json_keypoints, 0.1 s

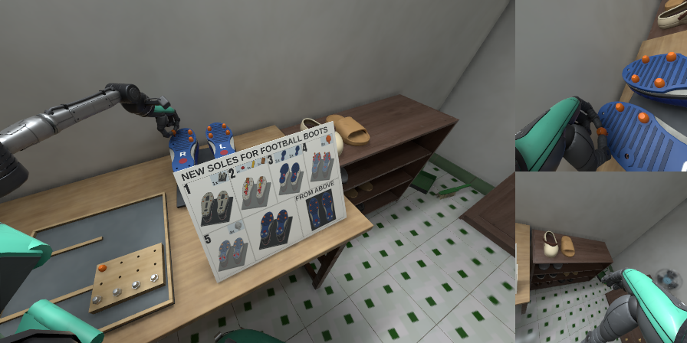R 481 -335 551, 0 0 -100, 100 0 0, 96, tips 15 -12 123, 21 106 124, 4 106 125, -13 107 122, -28 104 102. L 598 544 146, 0 0 -100, -99 -10 0, 4, tips 17 -33 106, 18 -59 108, 6 -45 63, -10 -43 56, -22 -42 51. Base. Head 20 39. Camera 128 29 555, 66 27 -71, 34 -94 -4
{"right": {"points": [481.0, -334.8, 671.0, 422.5, -334.8, 551.3, 538.5, -334.5, 550.8], "thumb": [14.9, -12.0, 123.1], "index": [21.1, 105.6, 124.2], "middle": [4.0, 106.3, 125.3], "ring": [-12.5, 106.7, 121.6], "little": [-28.1, 104.4, 102.2]}, "left": {"points": [598.6, 544.4, 265.9, 586.0, 543.2, 145.9, 610.0, 545.7, 145.8], "thumb": [17.4, -32.8, 106.4], "index": [18.2, -59.0, 107.9], "middle": [6.2, -44.8, 62.6], "ring": [-9.9, -43.2, 55.7], "little": [-22.0, -42.2, 50.8]}, "base": [0.0, 0.0, 0.000], "head": [0.349, 0.681]}

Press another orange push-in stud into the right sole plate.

{"right": {"points": [480.9, -335.0, 671.0, 422.5, -335.0, 551.2, 538.5, -334.7, 550.8]}, "left": {"points": [598.6, 544.3, 265.4, 588.2, 543.5, 145.4, 608.1, 545.5, 145.3], "thumb": [17.7, -37.0, 104.3], "index": [19.2, -52.3, 104.5], "ring": [-10.0, -43.4, 55.6], "little": [-21.6, -42.2, 50.7]}, "base": [0.1, 0.0, 0.000]}
